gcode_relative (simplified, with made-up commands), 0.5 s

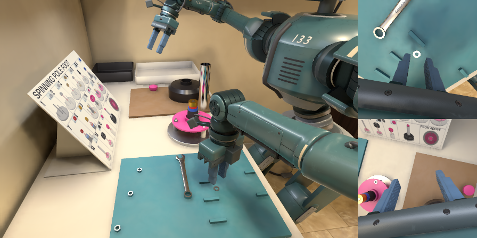R 474 -302 273, 46 21 -86, 43 -90 1, 66. L 352 190 56, 1 0 -100, -87 -49 -1, 27. Base. Camera 517 580 477, -14 -85 -52, -99 16 0

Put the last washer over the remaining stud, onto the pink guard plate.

T2 G91 G1 X-0.2 Y1.4 Z-11.5
